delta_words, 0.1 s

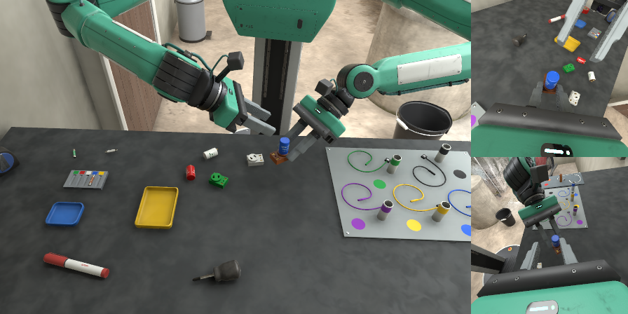R 67 454 558, 82 57 9, 12 -1 -99, 42. L 120 532 554, -68 64 -37, -48 1 88, 27. Camera 643, 0 71 71, 100 -1 0

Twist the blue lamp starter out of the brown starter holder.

R right 4 down 4 away 4 cw 3 L right 2 up 15 away 14 tipaway 0 close 27
